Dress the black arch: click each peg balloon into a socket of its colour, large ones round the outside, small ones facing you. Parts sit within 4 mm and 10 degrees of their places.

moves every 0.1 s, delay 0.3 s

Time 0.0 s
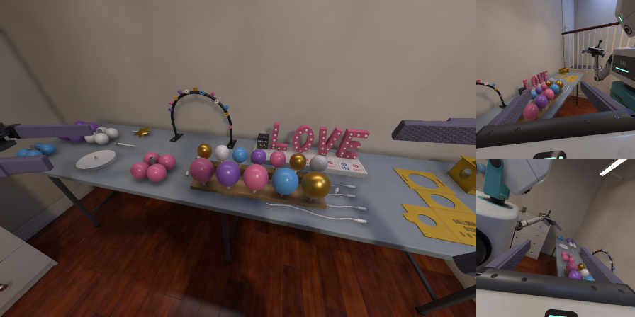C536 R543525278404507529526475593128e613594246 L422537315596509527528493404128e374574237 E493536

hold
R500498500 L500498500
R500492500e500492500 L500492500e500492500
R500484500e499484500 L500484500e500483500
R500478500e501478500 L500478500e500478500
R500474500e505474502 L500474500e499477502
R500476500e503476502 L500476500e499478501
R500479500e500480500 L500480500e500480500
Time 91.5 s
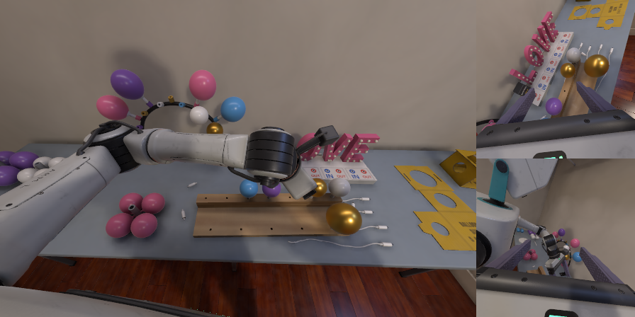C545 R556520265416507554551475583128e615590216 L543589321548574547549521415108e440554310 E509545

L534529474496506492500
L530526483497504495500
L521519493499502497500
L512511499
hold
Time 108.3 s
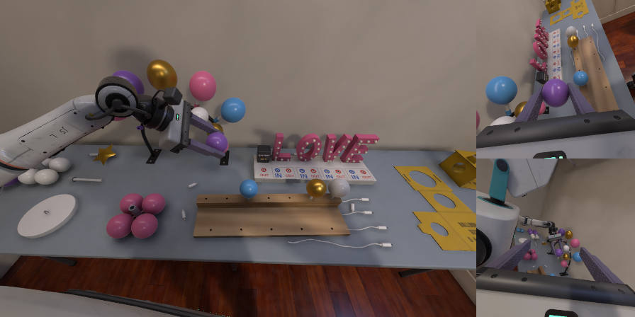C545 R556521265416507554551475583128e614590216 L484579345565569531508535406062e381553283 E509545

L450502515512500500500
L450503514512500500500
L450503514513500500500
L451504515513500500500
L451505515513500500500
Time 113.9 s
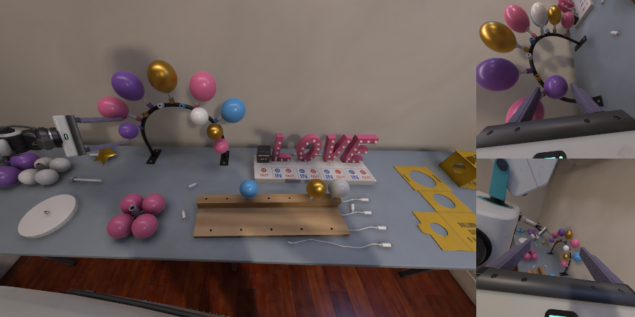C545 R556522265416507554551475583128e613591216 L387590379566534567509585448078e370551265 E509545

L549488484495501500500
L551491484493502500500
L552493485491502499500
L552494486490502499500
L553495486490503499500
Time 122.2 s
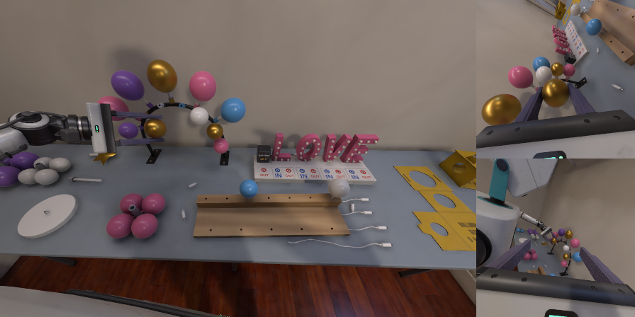C545 R556521265416507554551475583128e614591216 L434574362578534552499584447062e364541255 E509545

L462498524504500500500e509516522
L472503525
L486507522
L496507517
L500505509
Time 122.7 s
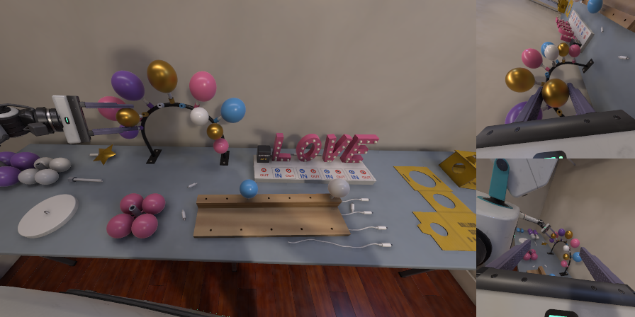C545 R556521265416507554551475583128e614591216 L410571373579528555499590457062e367546260 E509545

L500501503
hold
hold
L500501501
L499502502
L499502504
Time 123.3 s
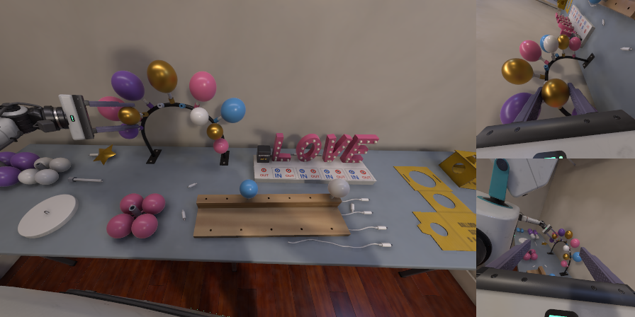C545 R556521265416507554551475583128e613591216 L408574379578528556499590457063e371551269 E509545

L500503507500500500490
L500504508
L501505509
L500506510
L500506508
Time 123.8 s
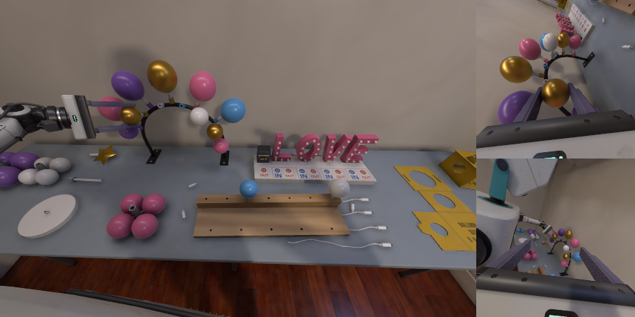C545 R556521265416507554551475583128e613591216 L407575381578528555499590457064e373552271 E509545

L500505505
L500507506
L500508508
L500508509
L500509510
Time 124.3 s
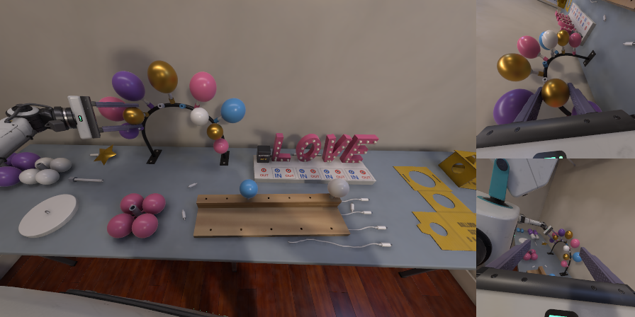C545 R556522266416507554551475582128e613591216 L408576385579527555499590457063e376554276 E509545

hold
hold
hold
L500507507
L500504505
L500503503
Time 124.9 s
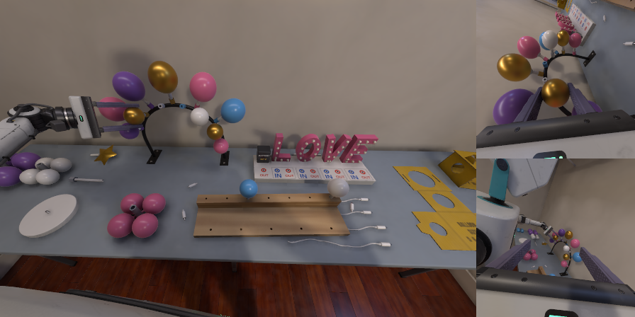C545 R556522266416507554551475582128e613591217 L408576385579527555499591458063e377555278 E509545

L500502502499498501515
hold
hold
hold
L499499500500500500500
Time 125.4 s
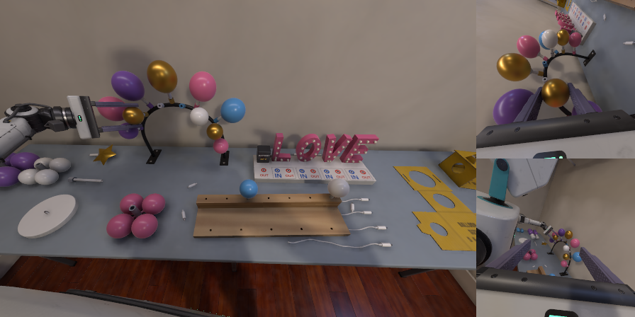C545 R556521265416507554551475583128e613591216 L408576384578527556499590457063e375554275 E509545

L493497495
L486495490
L480493486
L479491483
L489490483
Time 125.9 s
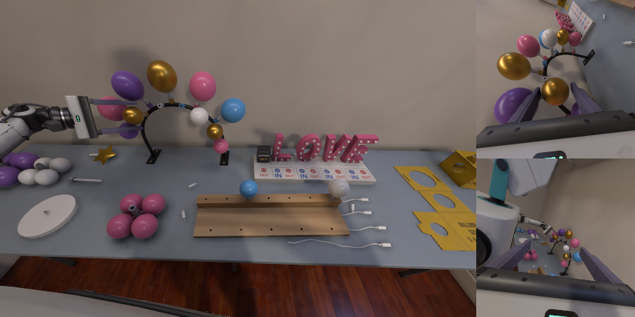C545 R556521265416507554551475583128e613591216 L406576383578528556499590457078e375554274 E509545

L504490483499500500500
L523490481496500500500
L539491477492500500500
L546495475487501500500
L548500475484501500500
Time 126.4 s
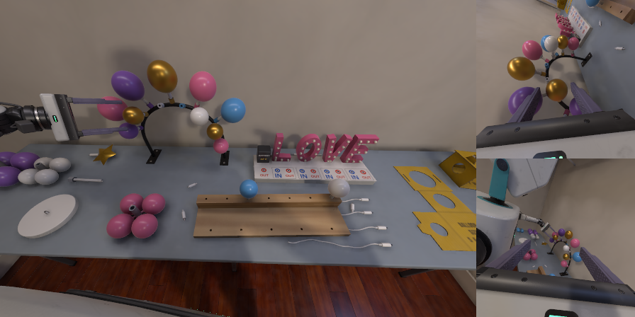C545 R556521265416507554551475583128e614591216 L402571374578529556499590456078e369549266 E509545

L548504476483500500500
L548507476482500500500
L548509477481501500500
L547512478481501500500
L546515478481500500500
